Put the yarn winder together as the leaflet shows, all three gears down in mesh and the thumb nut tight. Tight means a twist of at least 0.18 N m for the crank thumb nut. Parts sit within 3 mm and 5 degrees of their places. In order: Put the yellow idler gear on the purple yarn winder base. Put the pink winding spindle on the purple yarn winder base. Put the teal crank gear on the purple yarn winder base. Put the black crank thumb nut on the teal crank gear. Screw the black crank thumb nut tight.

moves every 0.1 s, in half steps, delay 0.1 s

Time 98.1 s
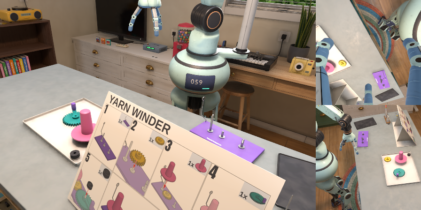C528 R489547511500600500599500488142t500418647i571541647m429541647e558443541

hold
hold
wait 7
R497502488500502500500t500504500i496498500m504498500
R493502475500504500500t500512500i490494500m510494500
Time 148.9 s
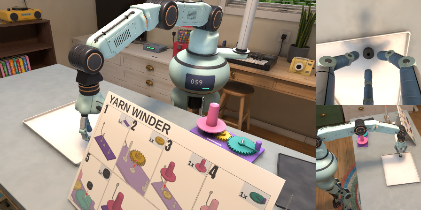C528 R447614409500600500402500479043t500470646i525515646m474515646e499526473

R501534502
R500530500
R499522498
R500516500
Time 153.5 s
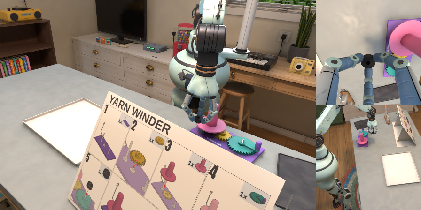C528 R535596410500600500596501528024t500480646i517510646m483510646e546477476

R601506503502406499500
R607510503500408500500
R604514501499414498500
R590522503499428498500
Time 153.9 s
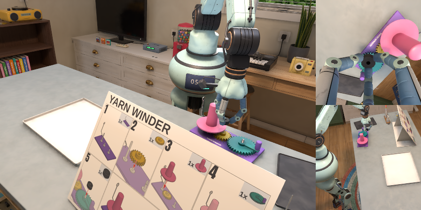C528 R557597411499600500553500585024t500480646i517510646m483510646e556477475

R573528502499444498500
R544532502500466500500
R518532499500482500500
R504520499
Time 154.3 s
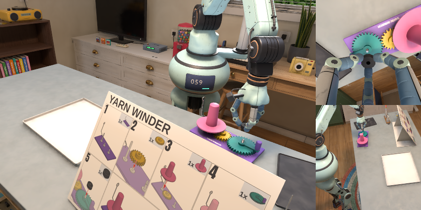C528 R573603411499600500513500599024t500480646i517510646m483510646e564480473

R500506500
hold
R500500500
R500502500
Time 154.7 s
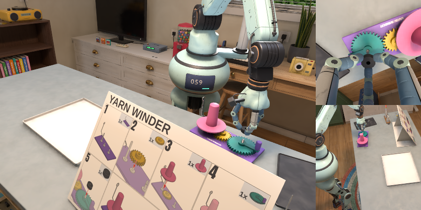C528 R573606411500600500510500599024t500480646i517510646m483510646e565482472

R499512498
R499524498
R499526496
R499520498
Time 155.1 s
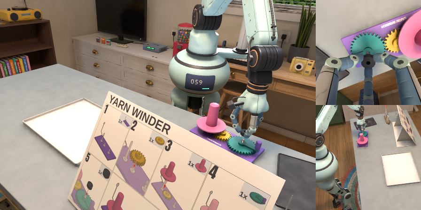C528 R573609411500600500510500599024t500480646i517510646m483510646e565483470

hold
R500504500t500512494i485492492m515491492
hold
hold
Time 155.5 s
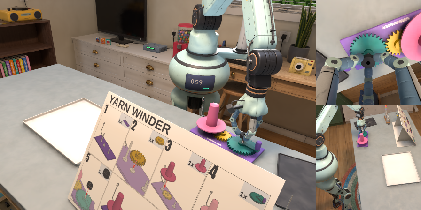C528 R573611410500600500510500599024t500480646i517510646m483510646e565485469

hold
R498502501
R498508501
R500510500
R500510500
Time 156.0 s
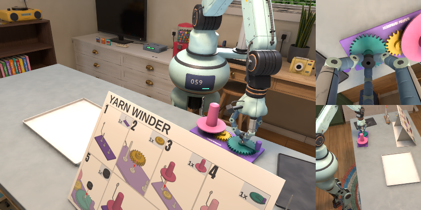C528 R573612410500600500510500599024t500481646i517510646m482510646e565486469

R500510500
R500510500
hold
hold
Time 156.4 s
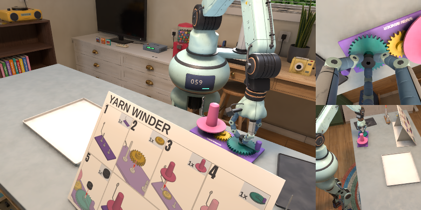C528 R573614410500600500510500599024t500481646i517510646m482510646e565487468

R500502500499518498500i485490492m516492492
R500502500499542498500
R500500500500574500500t500513494i484490491m517491491
R500500500500600500500
